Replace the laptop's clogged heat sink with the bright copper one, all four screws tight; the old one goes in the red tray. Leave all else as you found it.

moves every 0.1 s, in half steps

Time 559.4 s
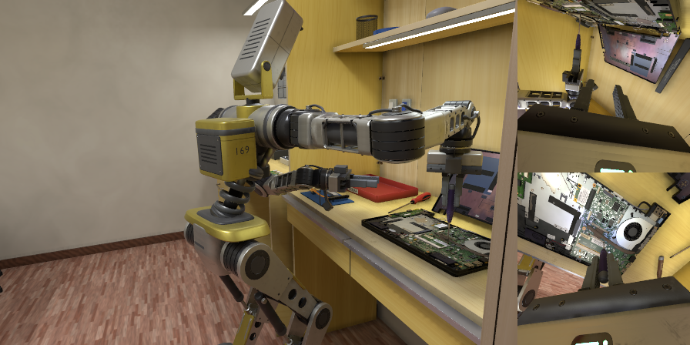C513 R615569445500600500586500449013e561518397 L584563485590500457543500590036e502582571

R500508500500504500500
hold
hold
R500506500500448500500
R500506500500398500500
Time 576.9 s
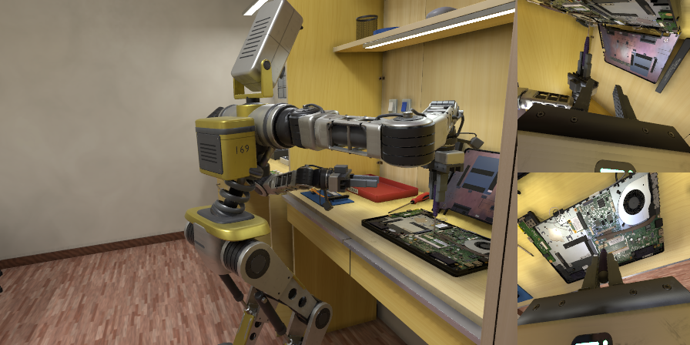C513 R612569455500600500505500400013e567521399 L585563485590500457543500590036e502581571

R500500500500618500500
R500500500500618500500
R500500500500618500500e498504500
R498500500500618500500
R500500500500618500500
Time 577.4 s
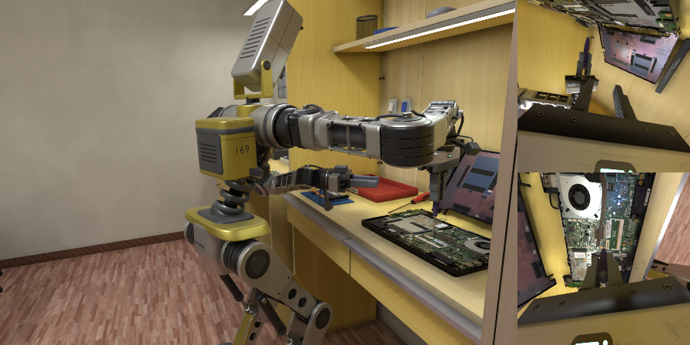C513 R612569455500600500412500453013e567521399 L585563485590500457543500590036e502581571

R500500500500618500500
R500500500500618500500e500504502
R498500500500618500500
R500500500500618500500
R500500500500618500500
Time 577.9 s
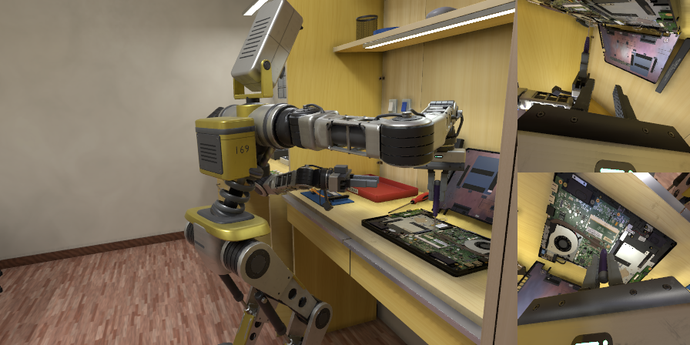C513 R612569455500600500419500559013e567521399 L584563485590500457543500590036e502581571

R500500500500618500500e502502502
R500500502500618500500
R500500502500618500500
R500500500500618500500
R500500500500618500500e500504502
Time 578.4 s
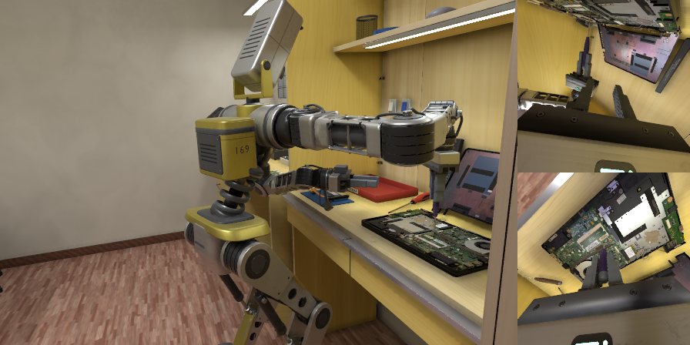C513 R612569455500600499518501598013e567520399 L585563485590500457543500590036e502581571

R500500500502618500500
R500500500500618500500
R500500500500618500500
R502500500500618500500e498504500
R500500500500618500500
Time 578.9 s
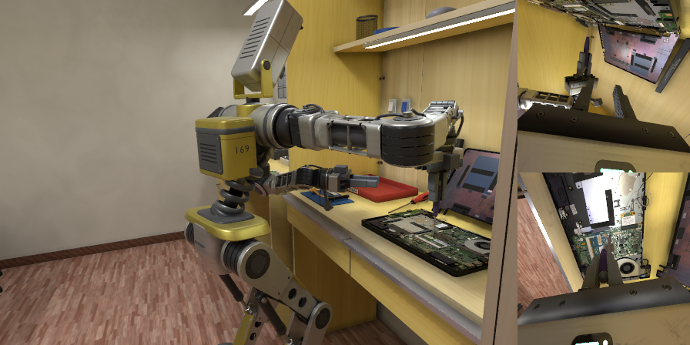C513 R612569455500600500596500526013e567521399 L585563485590500457543500590036e502581571

R500500500500618500500
R500502500500608500500
R500506500500568500500
R500510500500524500500
hold
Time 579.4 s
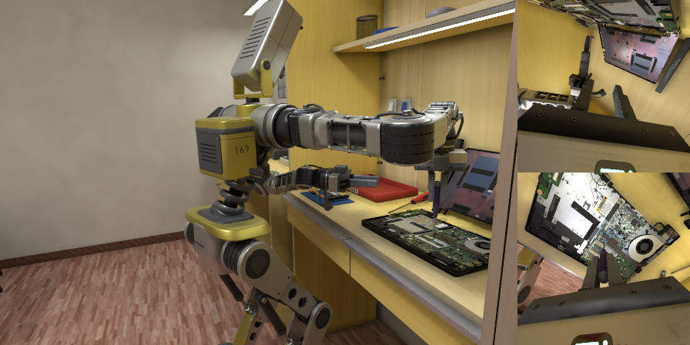C513 R612569456500600500593500463013e567520399 L584563485590500457543500590036e502581571

hold
R500506500500450500500e500506502
R500506500500400500500
R500506500500382500500
R500506500500380500500
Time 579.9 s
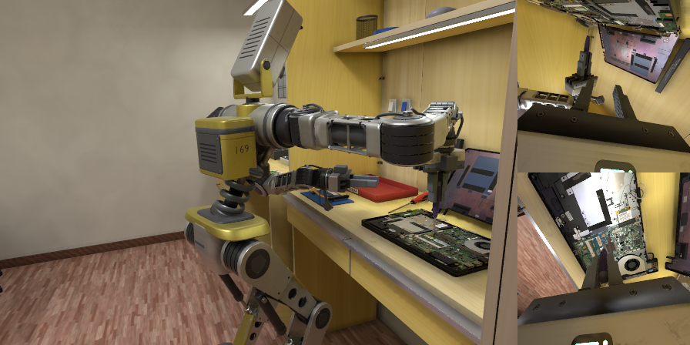C513 R612569456500600500598500521013e567521399 L584563485590500457543500590036e502581571

R500506500500378500500e498504500
R500506500500378500500
R500506498500380500500
R500506498500380500500
R500506498500380500500e496504499
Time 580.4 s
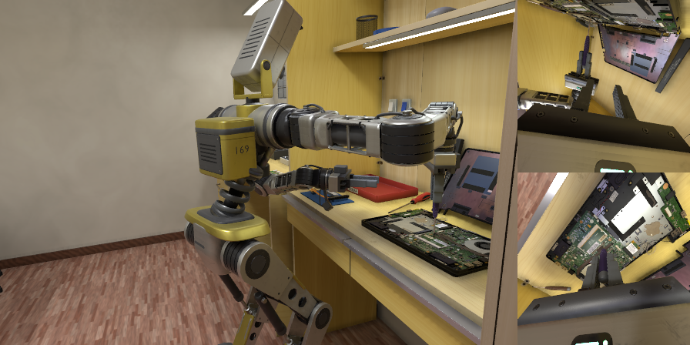C513 R611569455500600500513500599013e567520399 L584563485590500457543500590036e502581571

R500506500500380500500
R500506500500378500500
R500506498500378500500
R502506498502380500500e498504502
R502506498500380500500
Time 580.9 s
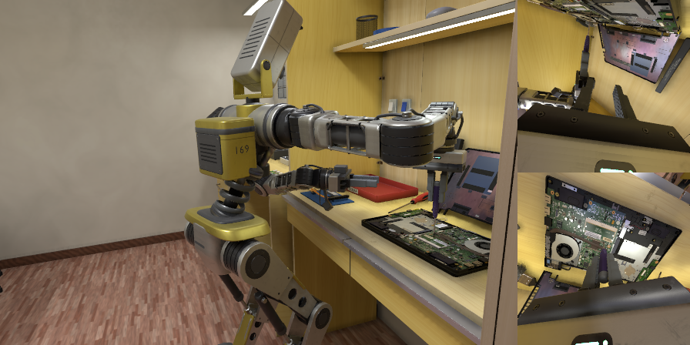C513 R612569455500600500416500555013e567521399 L584563485590500457543500590036e502581571

R502506500500380500500
R500506500500380500500
R500506500500378500500e496506499
R500506500502378500500
R502506500502380500500
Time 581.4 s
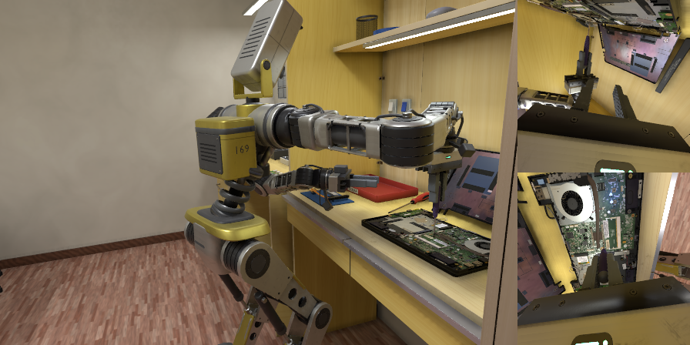C513 R612569455500600500415500448013e567521399 L584563485590500457543500590036e502581571

R502506500500380500500
R500508500500378500500
R500508500500378500500e500504502
R500508500500380500500e502506502
R500508500500380500500e498506500
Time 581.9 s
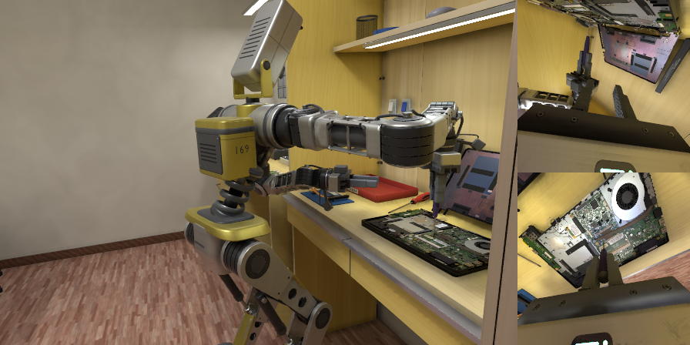C513 R612569455500600500510500400013e567521399 L584563485590500457543500590036e502581571

R500508500500380500500
R500508500500388500500
R500508500500428500500
R500506500
R500502500
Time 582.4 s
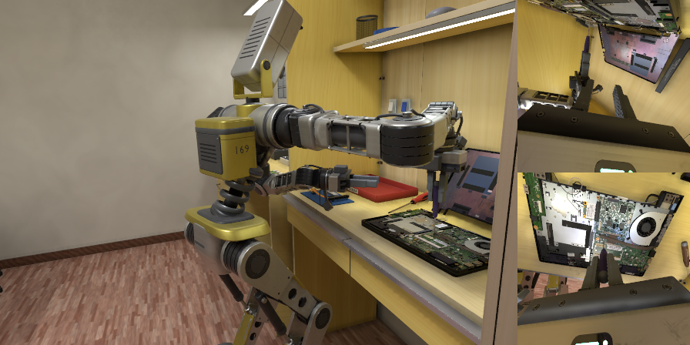C513 R612569456500600500568500426013e567521399 L584563485590500457543500590036e502581571

R500496500500506500500
R500496500500548500500
R500496500500592500500
R502498500500612500500
R500500500502618500500e500502502
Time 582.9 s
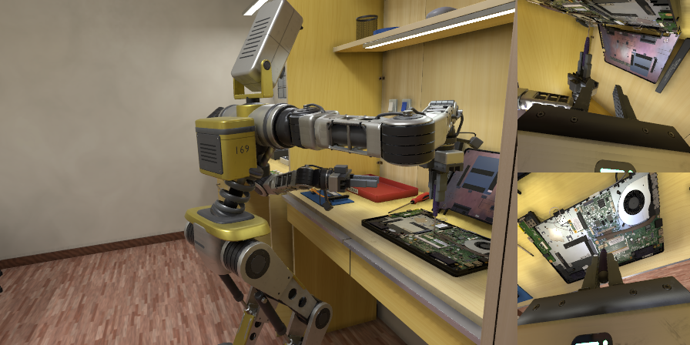C513 R612569456500600500505500400013e567520399 L585563485590500457543500590036e502581571

R500500500500618500500
R500500498500618500500
R500500500500618500500e500502502
R500500500500618500500
R500500500500618500500
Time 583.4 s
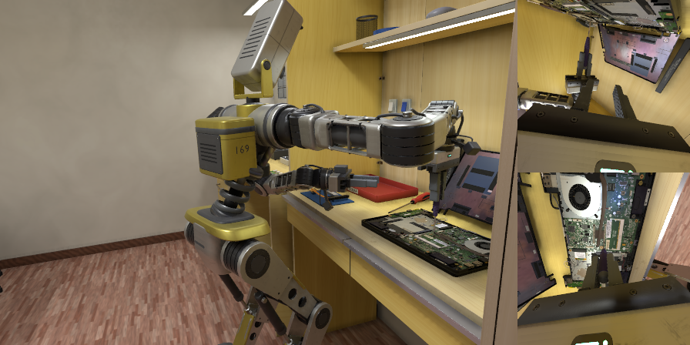C513 R612569455500600500412500453013e567521399 L585563485590500457543500590036e502581571

R500500500500618500500
R498500500500618500500e500504502
R498500500500618500500
R500500500500618500500
R500500500500618500500
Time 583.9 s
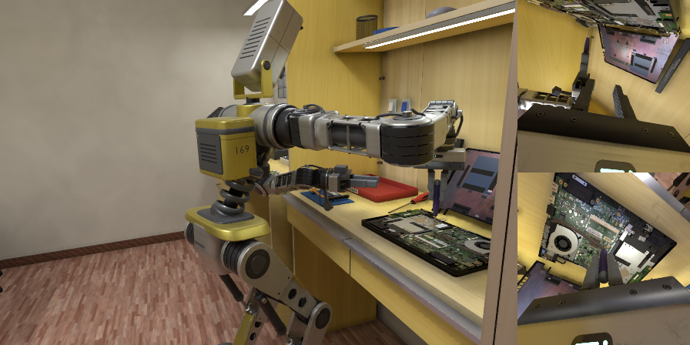C513 R612569455500600500413500549013e567521399 L585563485590500457543500590036e502581571

R500502500500618500500e500504502
R500500500500618500500
R500500500500618500500
R500500500500618500500
R500500500500618500500e498502500
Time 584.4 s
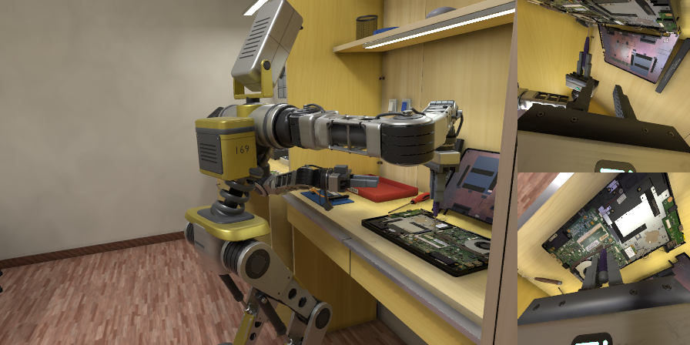C513 R612569455500600499518501598013e567520399 L585563485590500457543500590036e502581571

R500500500500618500500
R500500500500618498500
R500500502500618498500
R500500500500618500500e500506502
R502500500500618500500
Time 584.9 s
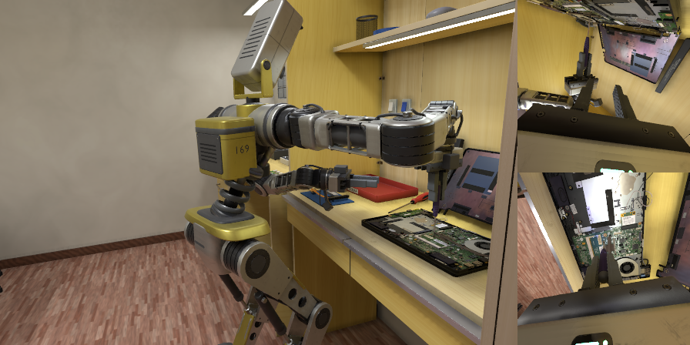C513 R612569455500600500596500526013e567521399 L585563485590500457543500590036e502581571

R502500500500618500500
R500500500500610500500
R500506500500568500500
R500510500
R500508500500504500500
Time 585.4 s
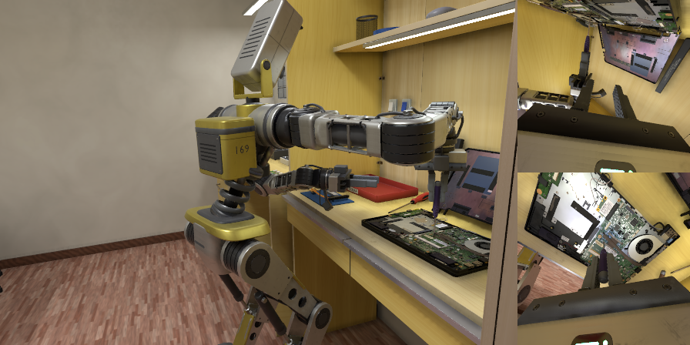C513 R612569456500600500593500463013e567520399 L584563485590500457543500590036e502581571

hold
hold
R500506500500448500500
R500506500500398500500e496506499
R500506500500382500500
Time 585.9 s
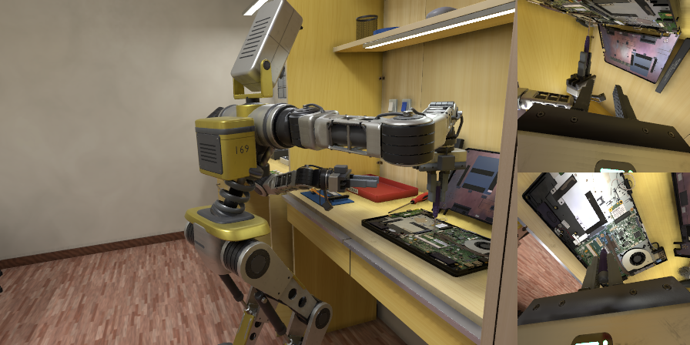C513 R612569456500600499600500510013e567521399 L584563485590500457543500590036e502581571

R500506500502380500500
R500506500500380500500
R500506500500380500500e496506499
R500506500500378500500
R500506500500378500500
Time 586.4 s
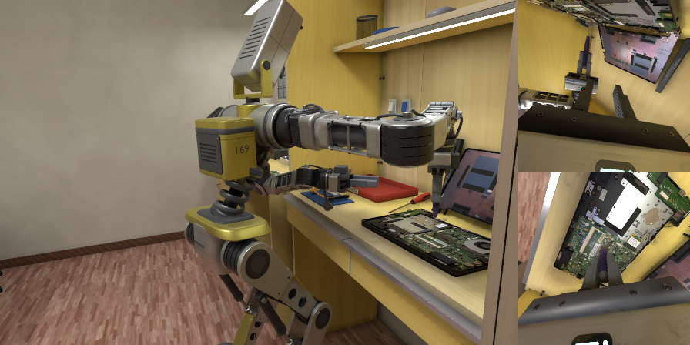C513 R612569456500600500534500594013e567521399 L584563485590500457543500590036e502581571

R500506500500380500500
R500506500500380500500
R500506500502380500500e498504502
R500506500502380500500
R500506500500380500500
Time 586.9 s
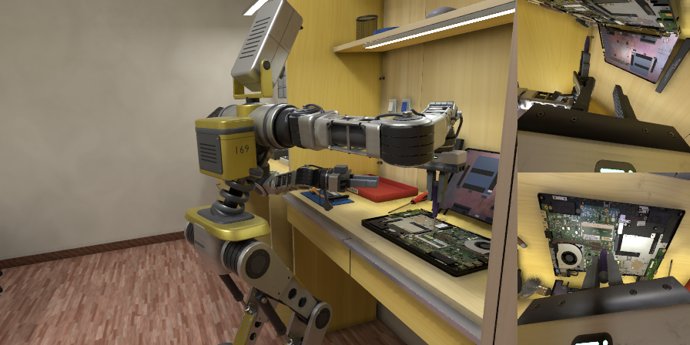C513 R611569455500600500431500572013e567521399 L584563485590500457543500590036e502581571

R500506500500378500500
R502506500502378500500e496504499
R502506500502380500500
R500506500500380500500
R500508500500380500500
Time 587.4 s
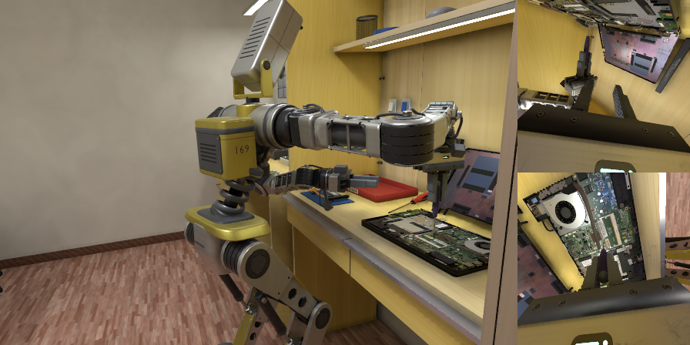C513 R611569455500600499405500468013e567521399 L584563485590500457543500590036e502581571

R500508500502380500500e496502499
R502508500502378500500e498506500
R502508500502378500500e498506500
R500508500500380500500
R500508500500380500500
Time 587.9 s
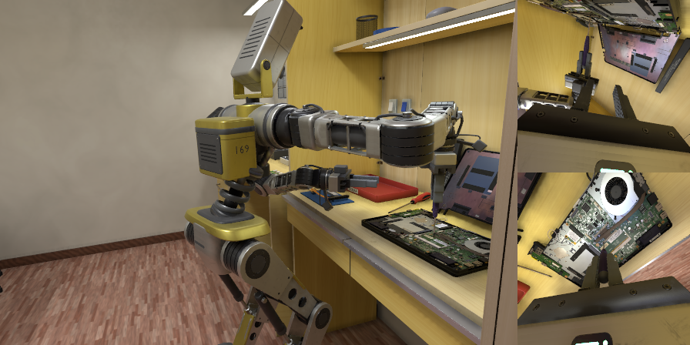C513 R612569455500600500487500401013e567521399 L584563485590500457543500590036e502581571

R500508500500380500500
R500508500502380500500
R500508500502386500500e498504502
R500508500500428500500
R500506500500474500500
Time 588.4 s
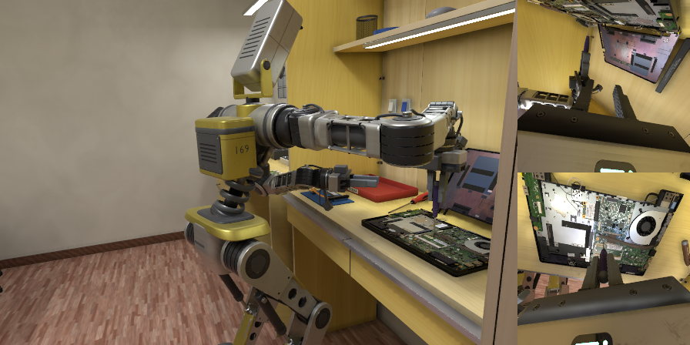C513 R612569455500600500567500426013e567521399 L584563485590500457543500590036e502581571

R500502500
R500496500500506500500
R500496500500548500500
R500498500500594500500
R502498500500614500500
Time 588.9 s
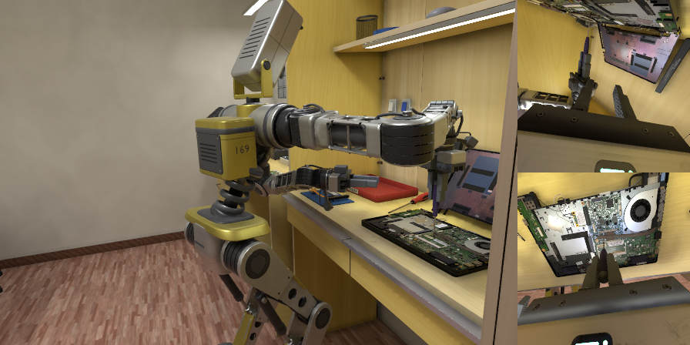C513 R612569455500600500537500407013e567521399 L585563485590500457543500590036e502581571

R502500500500616500500e498504500
R500500500500616500500
R500500500500618500500
R498500500500618500500
R500500500500618500500e498504500
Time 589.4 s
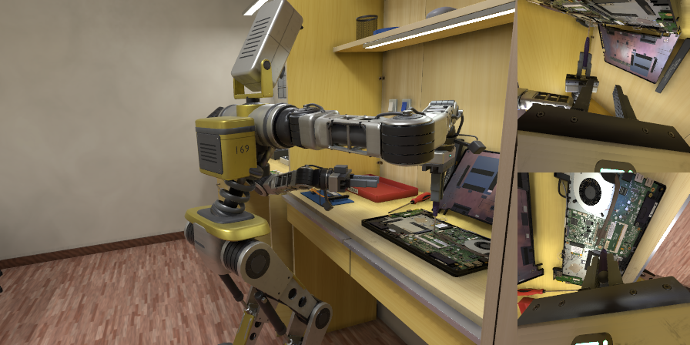C513 R612569455500600500425500434013e567520399 L585563485590500457543500590036e502581571

R500500500500618500500
R500500500500618500500
R498500500500618500500
R500500500500618500500e500504502
R500500500500618500500
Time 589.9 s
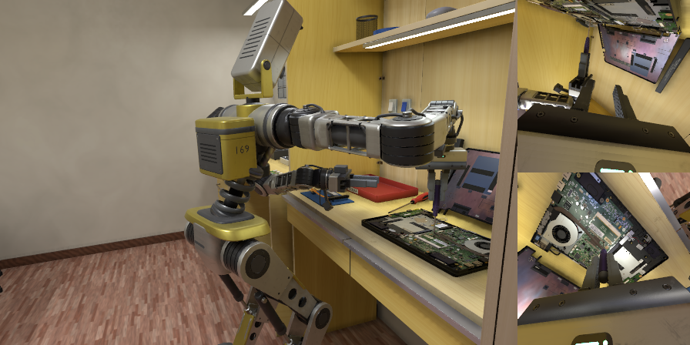C513 R612569455500600500408500539013e567521399 L585563485590500457543500590036e502581571

R500500500500618500500
R500500500500618500500
R500500500500618500500
R500500500500618500500e500504502
R500500502500618500500
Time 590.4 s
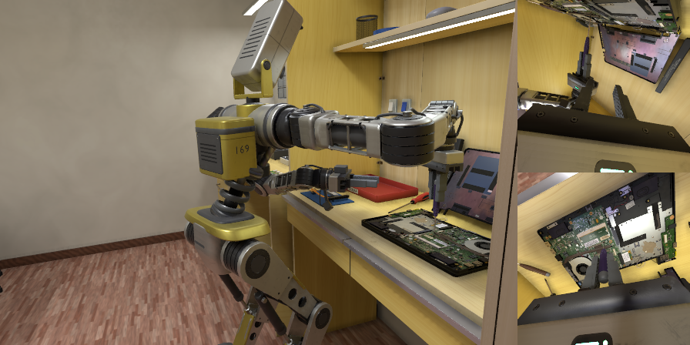C513 R612569455500600500495500600013e567521399 L585563485590500457543500590036e502581571

R500500502500618500500
R500500500500618500500
R500500500500618500500e498504500
R500500500500618498500
R500500500500618498500
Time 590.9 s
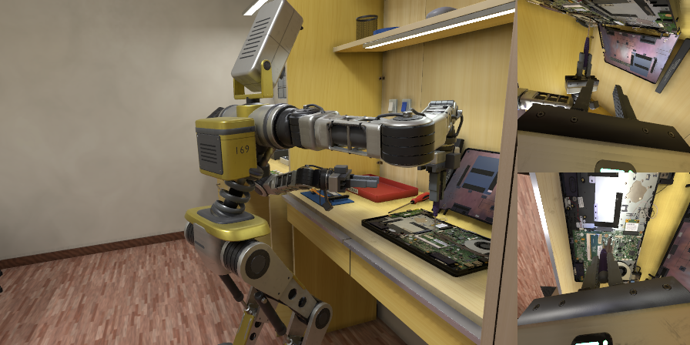C513 R612569456500600500588500548013e567521399 L585563485590500457543500590036e502581571

R500500500500618500500
R500500500500618500500e500504502
R500500500500610500500
R502506500500568500500
R500510500500524500500
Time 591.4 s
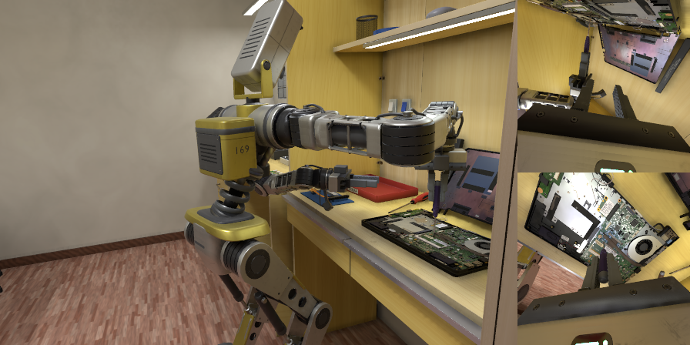C513 R612569456500600500593500464013e567521399 L584563485590500457543500590036e502581571

R500508500
hold
hold
R500506500500450500500
R500506500500400500500
R500506500500382500500
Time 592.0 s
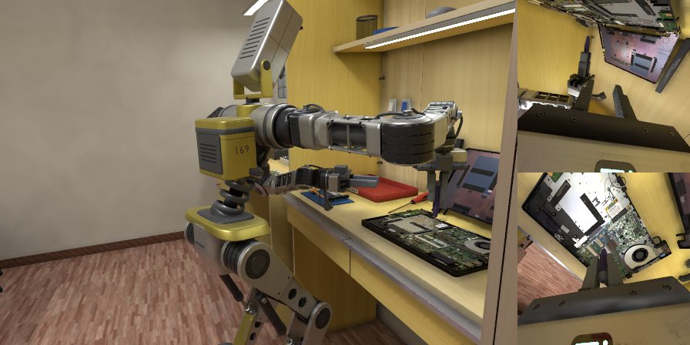C513 R612569456500600500599500488013e567520399 L584563485590500457543500590036e502581571

R500506500500380500500e498504502
R500506500500378500500
R500506500500378500500
R500506500500380500500
R500506498500380500500e496506501
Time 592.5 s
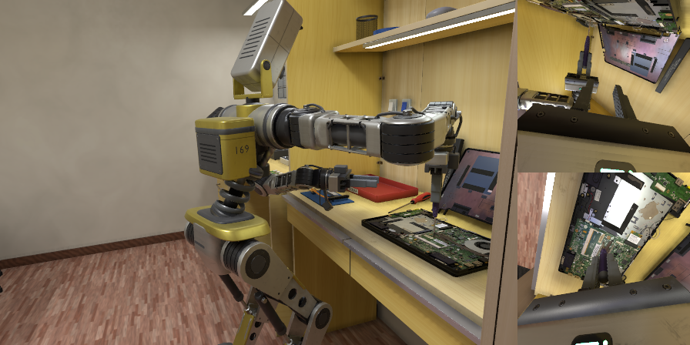C513 R611569456500600499554500584013e567520399 L584563485590500457543500590036e502581571

R500506498502380500500
R500506498500380500500
R500506500500378500500
R500506500500378500500
R500506500500380500500e496508499
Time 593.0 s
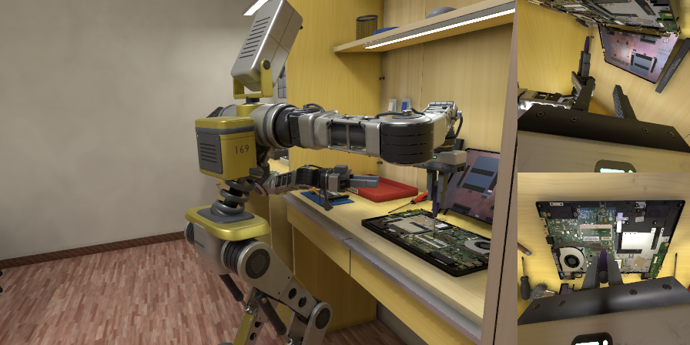C513 R611569455500600500439500579013e567520399 L584563485590500457543500590036e502581571

R500506500500380500500
R502506500500380500500
R502506500500380500500
R500506500502378500500
R500506500502378500500e498504502
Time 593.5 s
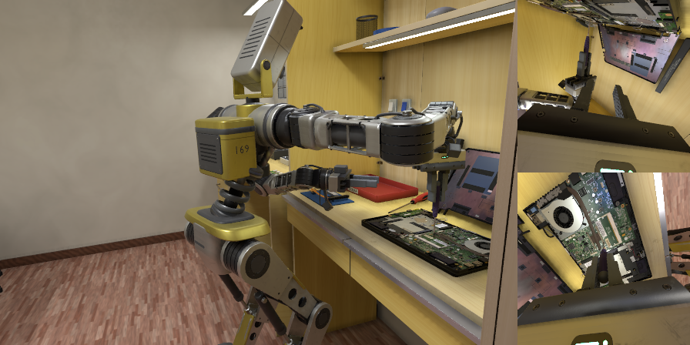C513 R611569455500600500402500479013e567520399 L584563485590500457543500590036e502581571

R500506500500380500500
R502506500500380500500
R502506500502380500500
R500506500502380500500
R500506500500378500500e498506502
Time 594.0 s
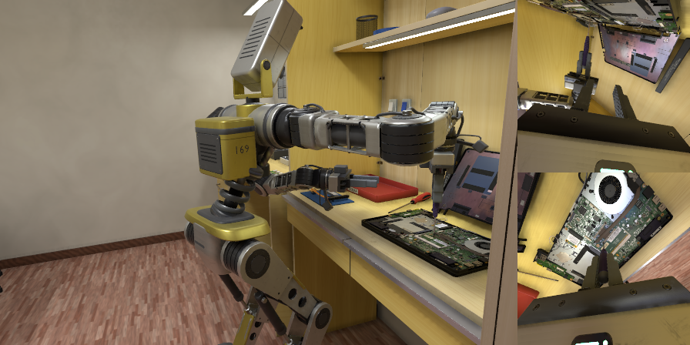C513 R612569455500600500476500403013e567520399 L584563485590500457543500590036e502581571

R500506502500378500500
R500506502500380500500
R500506500500388500500
R500506500502428500500
hold
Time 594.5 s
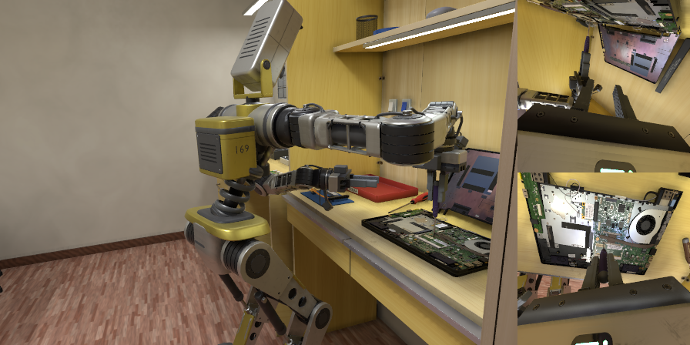C513 R612569455500600500566500425013e567520399 L584563485590500457543500590036e502581571

R500502500500494500500
R500496500500506500500
R500496500500548500500
R500496500500594500500e502504502
R500498500500612500500
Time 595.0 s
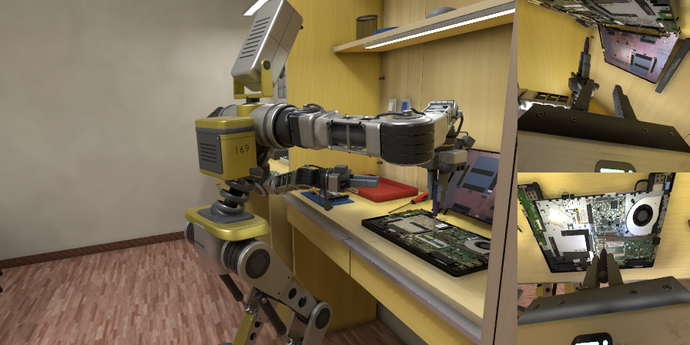C513 R612569455500600500547500412013e567521399 L584563485590500457543500590036e502581571

R500500500500616500500
R500500500500618500500
R500500500500618500500e500504502
R500500500500618500500
R500500500500618500500
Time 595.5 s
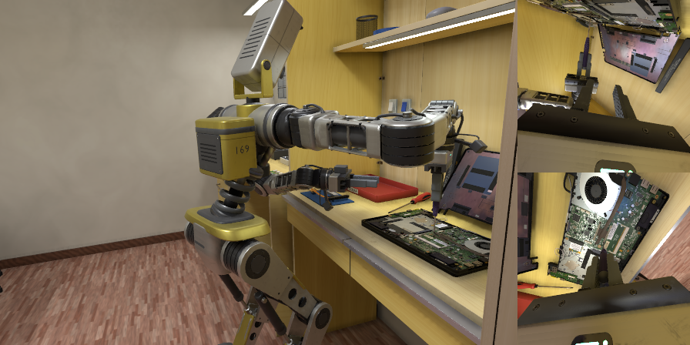C513 R612568455500600500433500426013e567521399 L585563485590500457543500590036e502581571

R500500500500618500500
R500500500500618500500e500504502
R500500500500618500500
R500500500500618500500
R498500500500618500500
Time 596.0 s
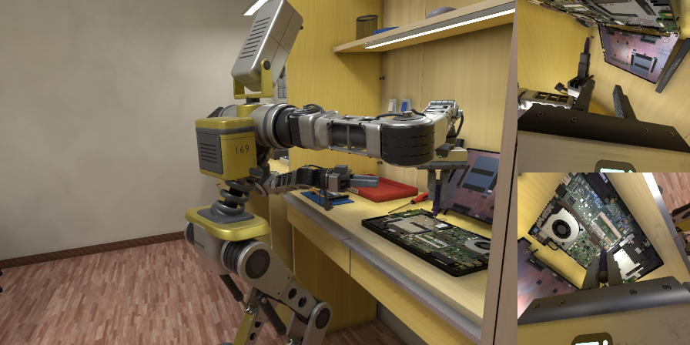C513 R612568455500600500402500518013e567521399 L585563485590500457543500590036e502581571

R500500500500618500500
R500500500500618500500e500504502
R500500502500618500500
R500500502500618500500
R500500500500618500500
